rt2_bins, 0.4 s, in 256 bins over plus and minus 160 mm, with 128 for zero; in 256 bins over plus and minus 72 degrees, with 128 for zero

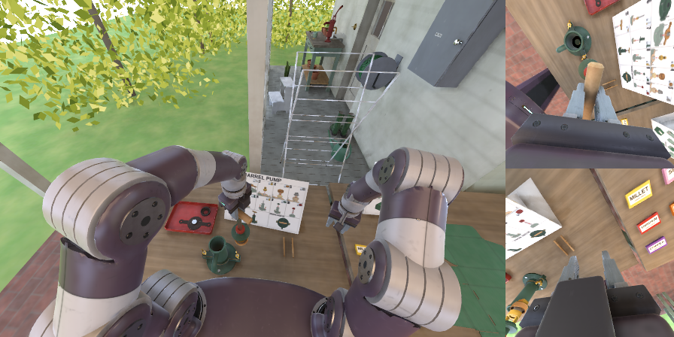R 391 -295 274, 1 0 -100, -41 -91 0, 46. L 337 86 417, 1 -1 -100, 82 -57 1, 23. Base. Camera 23 7 960, 69 6 -72, 9 -100 0

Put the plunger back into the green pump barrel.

0 128 128 128 128 128 128 131 113 192 147 128 128 173 254 128 128 128
